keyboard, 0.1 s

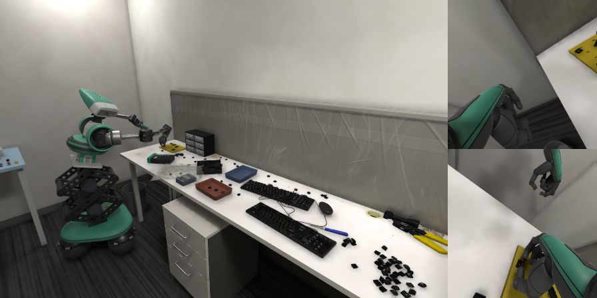R -585 687 2075, 0 100 0, -64 0 77, 9, tips 18 30 106, 18 65 108, 6 44 74, -10 40 66, -22 39 60. L -788 620 2217, 0 100 0, -57 0 -82, 10, tips 18 -29 106, 18 -64 108, 6 -43 74, -10 -40 66, -21 -39 60. Base. Camera 702, 0 33 95, 100 1 0

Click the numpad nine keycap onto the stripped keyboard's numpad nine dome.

R> f4
